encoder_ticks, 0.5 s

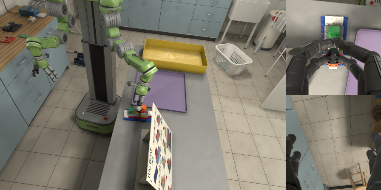R joints -5 -38 96 59 109 160 24, 427 -166 107, 0 0 -100, 0 100 0, 126, tips 18 -74 147, 18 74 147, -18 74 147, -18 -74 147. L joints 42 26 69 13 71 -148 34, 493 513 153, 4 -19 -98, -98 -20 -1, 1, tips 18 10 144, 18 -7 143, -18 -16 146, -18 17 146. Torso joints 736. Base. Camera 1300 673 1044, -69 -11 -71, -24 97 8
1991,1617,3145,2716,3288,3873,2321,126,18,-74,147,18,74,147,-18,74,147,-18,-74,147,2526,2343,2836,2194,2856,359,2430,1,18,10,144,18,-7,143,-18,-16,146,-18,17,146,736,0,0,2048

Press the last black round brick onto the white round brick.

1991,1617,3144,2716,3289,3873,2321,126,18,-74,147,18,74,147,-18,74,147,-18,-74,147,2525,2310,2813,2239,2825,395,2399,1,18,9,144,18,-6,143,-18,-6,142,-18,6,142,736,0,0,2048
